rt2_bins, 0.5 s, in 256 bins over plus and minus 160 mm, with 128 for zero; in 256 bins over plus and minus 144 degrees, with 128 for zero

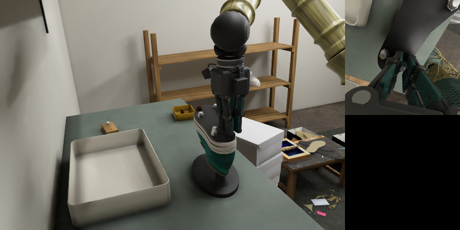R 512 -42 207, -1 0 -100, -87 -49 1, 12. Base. Camera 581 648 517, 10 -92 -37, -99 -8 -7

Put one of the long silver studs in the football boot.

0 127 128 128 128 128 128 206 128 128 128
